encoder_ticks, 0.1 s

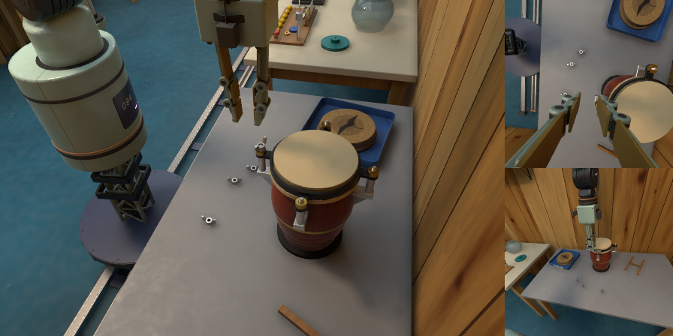R joints 27 26 125 0 29 75, 561 -270 1011, 0 -1 -100, 98 -20 1, 36. Torso joints 143. Base. Camera 678 -871 1470, -13 68 -72, 99 13 -7
2354,2341,3468,2044,2378,2901,36,143,0,0,2048

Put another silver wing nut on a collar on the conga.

2331,2326,3527,2044,2343,2694,36,143,0,0,2048
